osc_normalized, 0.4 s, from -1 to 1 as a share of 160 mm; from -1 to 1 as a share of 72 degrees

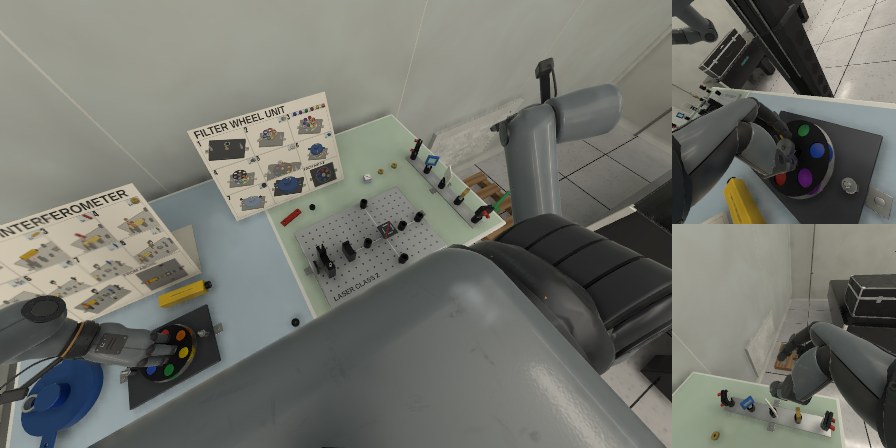R 336 -624 319, 64 -5 -77, -9 -100 -1, 19, tips 17 22 123, 26 71 125, 6 44 75, -13 40 66. L 306 343 63, 0 0 -100, 57 82 1, 24, tips 17 -26 124, 25 -66 125, 6 -67 125, -13 -40 66. Base. Head -28 60. Camera 108 -31 674, 44 -23 -87, -47 -88 0

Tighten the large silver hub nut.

[0.000, 0.000, 0.000, 0.000, 0.000, 0.000, 0.60, 0.000, 0.000, 0.000, 0.000, 0.000, 0.000, 0.000, 0.000, 0.000, 0.000, 0.000, 0.000, 0.000, -0.002, 0.000, 0.000, 0.000, -0.064, 0.87, 0.012, -0.114, -0.043, -0.003, 0.067, -0.024, 0.000, 0.049, -0.024, 0.001, 0.000, -0.019, 0.000, 0.000, 0.000, 0.000, 0.000]
